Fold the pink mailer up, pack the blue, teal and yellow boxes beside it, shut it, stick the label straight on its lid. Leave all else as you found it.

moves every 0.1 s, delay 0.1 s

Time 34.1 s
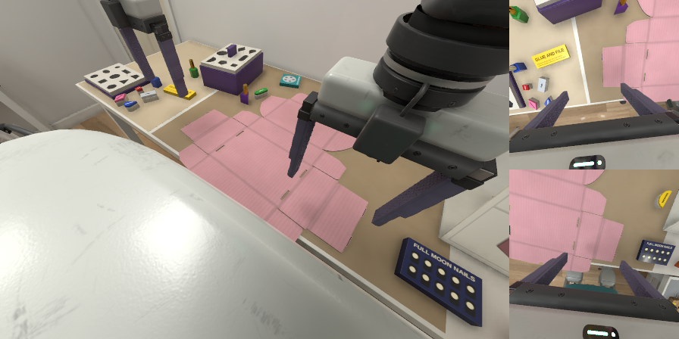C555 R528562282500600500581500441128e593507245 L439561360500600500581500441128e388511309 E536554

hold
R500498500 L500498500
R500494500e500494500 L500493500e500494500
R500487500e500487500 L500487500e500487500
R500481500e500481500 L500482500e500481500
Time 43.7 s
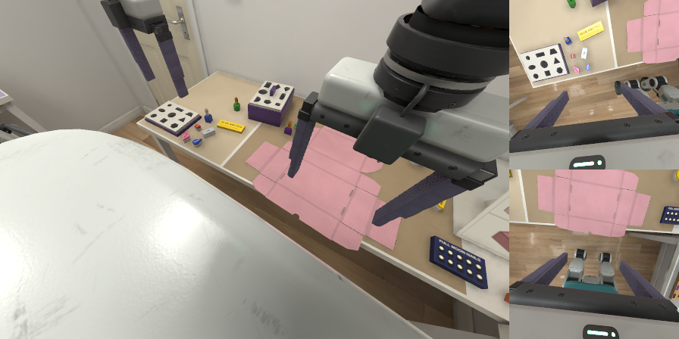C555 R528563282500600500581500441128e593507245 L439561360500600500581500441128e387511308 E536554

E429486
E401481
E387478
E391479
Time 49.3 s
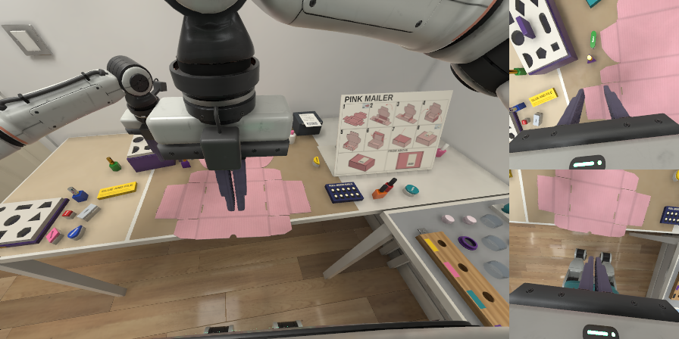C547 R490564289500600500600500505000e563509301 L429599353492599514600507505038e390540284 E497547

hold
hold
hold
R500503503500500501500
R498513514501500504500
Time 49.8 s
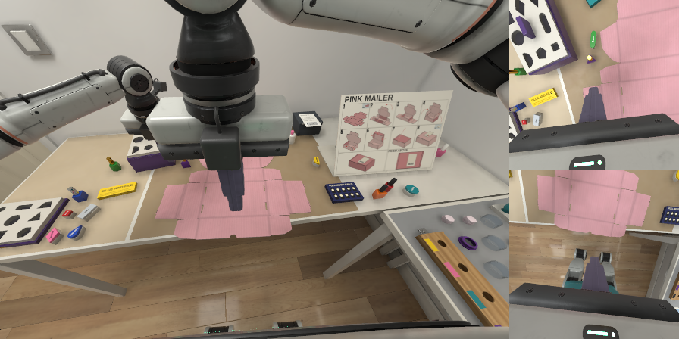C547 R490564289500600500600500505000e563509301 L429599353492599514600507505000e390540284 E497547

R496524525502500507500
R494533535502500509500
R493538542502500511500
R493540544503500512500e524532503
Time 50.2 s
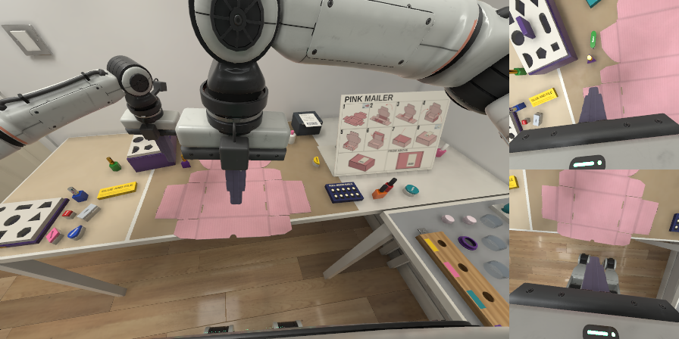C547 R488576301489599502599511506000e571521303 L429599353492599514600507505000e390540284 E497547

R493540544504500513500e521532501 L499504501
R492539544504501513500e520532499 L498518505
R492540545503501513500 L497534510
R493539545503500512500 L496544513500500499500
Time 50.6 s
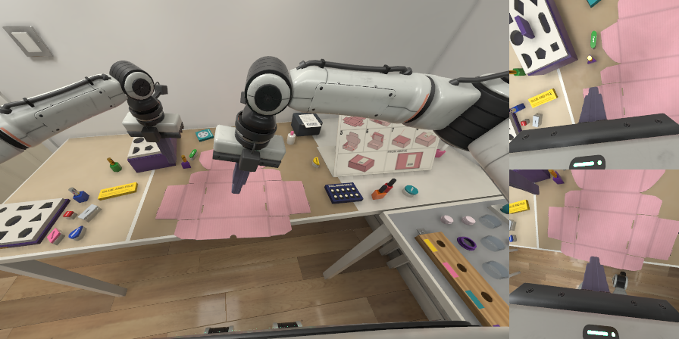C547 R485592318473596506596527506000e578532304 L429603354492599514600507505000e391541284 E497547

R493539544504500512500 L496547511
R493542541504501512500 L498543506501500500500
R494544535503501510500 L499534502
R497546521502500506500e498528495 L500519500
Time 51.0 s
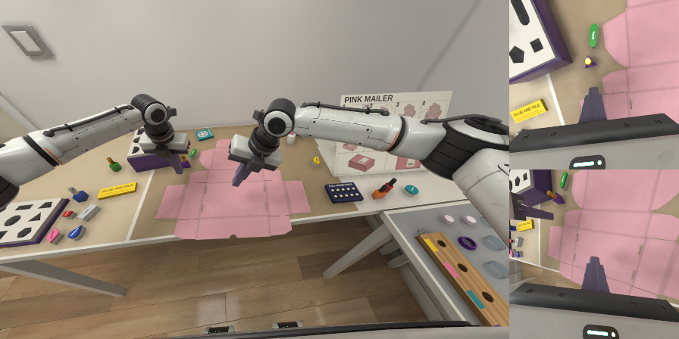C547 R482612338455589510589545507000e581551301 L428624358493599513600507505000e394552285 E497547

R499544507e497521496
R501533500e499515496
R503523498e501510497
R504519498
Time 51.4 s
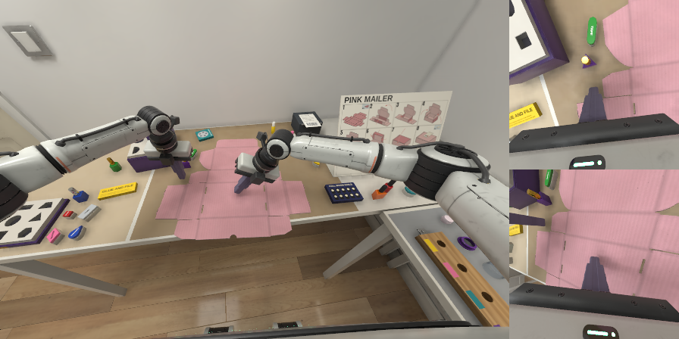C547 R481628342452587511587548508000e580558300 L428627358493599514600507505000e394553285 E497547

R505520497
R505520497
hold
hold
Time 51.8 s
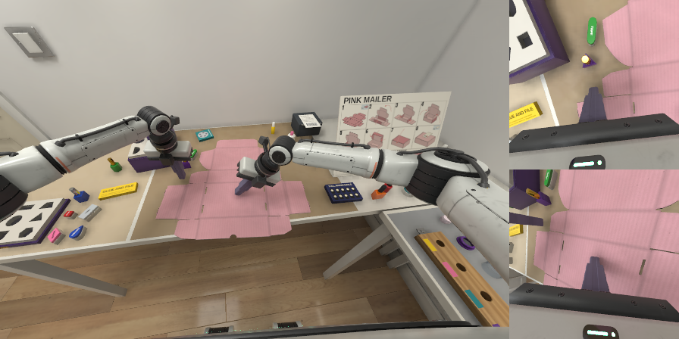C547 R481630342449585512586550509000e581559300 L428627359493599514600507505000e394553286 E497547

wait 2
L499501502
L499501503
L500502503
hold
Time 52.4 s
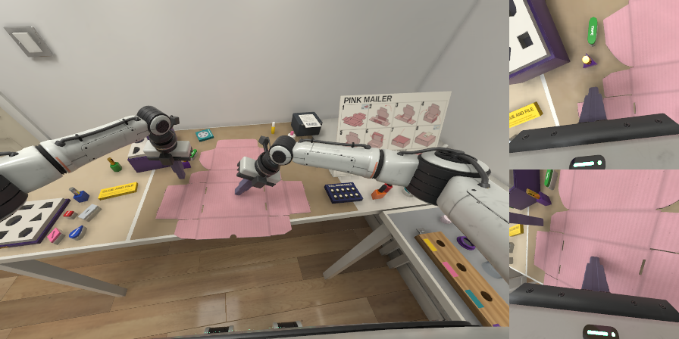C547 R481629342449585512586550509000e581559300 L427627359493599514600507505000e394553286 E497547

hold
hold
L501505502
L502509502
L503511501
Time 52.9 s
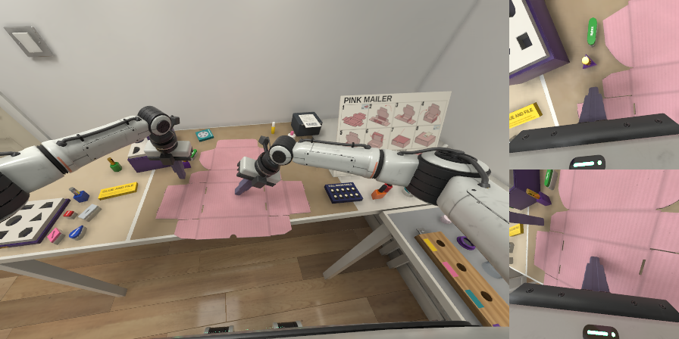C547 R481629342449585512586550509000e581559300 L428627359493599514600507505000e395553286 E497547

L503510501
L507506502
L511503502
L509502502
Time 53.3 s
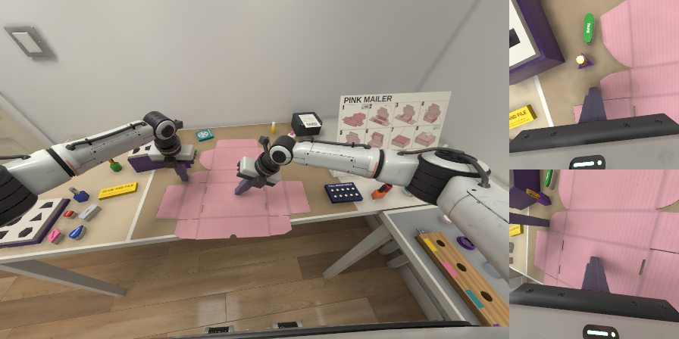C547 R481629342449585512586550509000e582559300 L429631359492599514600507505000e396555286 E497547

L504502501
hold
hold
R505521497 L504497501500501497500
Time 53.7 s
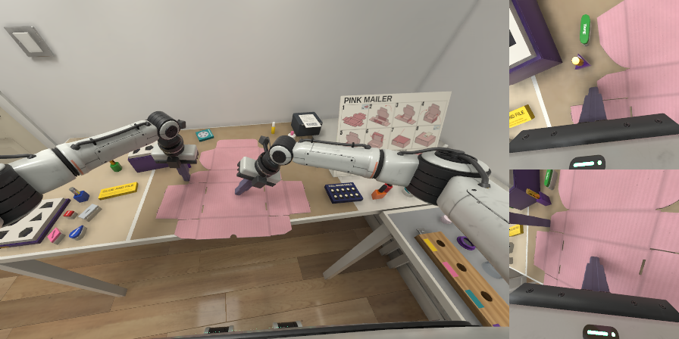C547 R482629342449585512586550509000e582559300 L431631360492599514600508505000e397555287 E497547

R505522497 L505493502500501494500e493493497
L507488502500501491500e491492496
L509485502500501489500e490496494
L512483502500501488500
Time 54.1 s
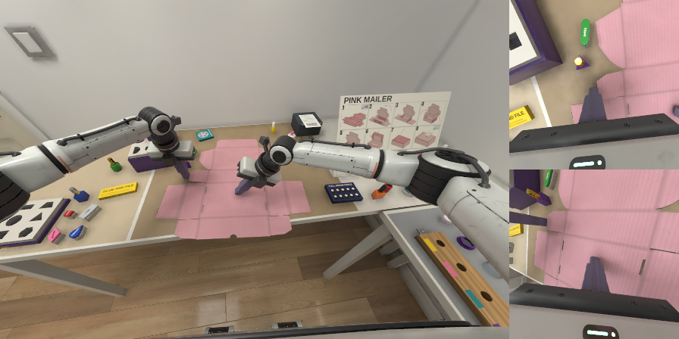C547 R482630342449585512586550509000e582560300 L432627360500599515600499505000e395553286 E497547

L516482502500501488500
L521484502500501490500
L526489502500501493500
L534495503
